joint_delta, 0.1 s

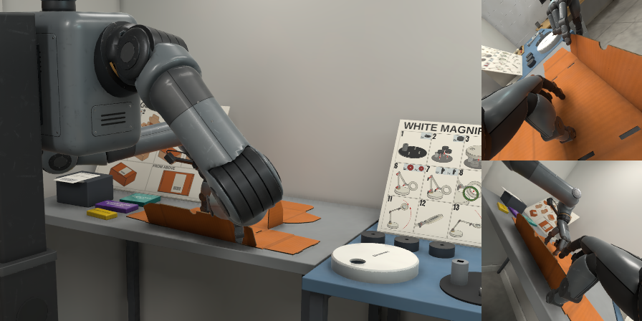R joints -15 56 -37 125 18 -9 14, 425 -121 58, 36 35 -86, 61 61 51, 49, tips 17 2 124, 28 90 125, 6 44 75, -13 40 67. L joints 28 16 -27 84 58 -78 -55, 548 37 19, 0 0 -100, -4 100 0, 40, tips 17 -8 124, 27 -86 125, 6 -44 75, -13 -40 67. Torso joints 749. Base. Camera -765 -1060 494, 77 60 -19, 62 -79 1

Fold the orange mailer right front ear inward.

R512495493490503497500501t500499501m500500500r500500500 L497499496468498515479509t501511499i500504500m500500500r500500500 T499 B500500500
